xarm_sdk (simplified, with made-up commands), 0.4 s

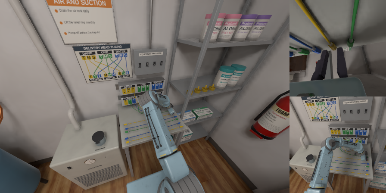R 619 -301 30, -1 -53 -85, 100 -1 -1, 22. Camera 24 159 735, 77 -23 -59, -29 -96 0
arm.set_servo_cartesian([618.8, -300.6, 29.6, -179.5, 32.0, 89.8])
arm.set_gripper_position(265)

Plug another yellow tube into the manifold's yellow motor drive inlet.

arm.set_servo_cartesian([617.7, -304.4, 15.8, -179.5, 32.0, 90.0])
arm.set_gripper_position(6)
